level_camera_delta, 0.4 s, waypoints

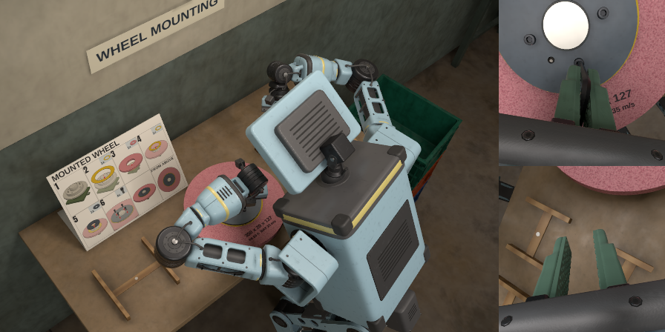R 197 1530 1253, 4 84 -54, -97 16 17, 24. L 89 1567 989, -3 97 25, 99 -1 16, 6. Base. Camera 1733, 5 81 58, 100 -6 0

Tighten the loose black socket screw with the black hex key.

R500500500 L488497511501473501495 B500500500
